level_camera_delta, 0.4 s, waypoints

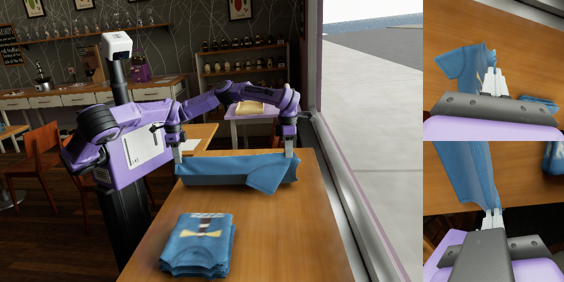R -188 463 1052, 0 100 0, -13 0 -99, 5. L 241 463 998, 0 100 0, -13 0 -99, 4. Base. Camera 1444, -4 35 93, 99 11 0

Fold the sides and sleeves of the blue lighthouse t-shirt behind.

R495453486500502500495 L498453516500492500496 B500500500
